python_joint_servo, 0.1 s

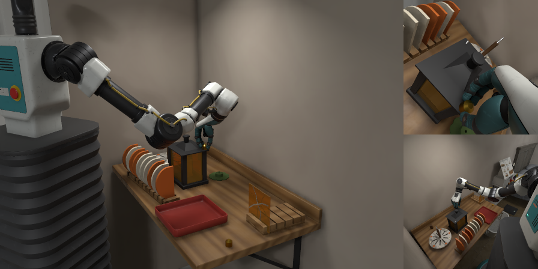R joints 25 38 84 73 -99 -69, 463 -375 171, 0 -1 -100, 27 96 -1, 16, tips 14 31 124, 24 62 125, 6 62 125, -10 41 65, -22 39 59. Torso joints 450. Base. Camera -804 -1035 666, 84 45 -30, 47 -88 -1
arm.servo_j([0.438, 0.670, 1.468, 1.275, -1.736, -1.198])
arm.gripper.move(0.016)
arm.move_thumb(0.014, 0.031, 0.124)
arm.move_index(0.024, 0.062, 0.125)
arm.move_middle(0.006, 0.062, 0.125)
arm.move_ring(-0.010, 0.041, 0.065)
arm.move_little(-0.022, 0.039, 0.059)
torso.move(0.450)
base.move(0.000, 0.000, 0.000)

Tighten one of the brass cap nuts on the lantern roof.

arm.servo_j([0.241, 0.758, 1.695, 1.212, -1.421, -0.725])
arm.gripper.move(0.000)
arm.move_thumb(0.016, 0.041, 0.121)
arm.move_index(0.023, 0.057, 0.124)
arm.move_middle(0.006, 0.057, 0.123)
arm.move_ring(-0.010, 0.041, 0.063)
arm.move_little(-0.020, 0.039, 0.056)
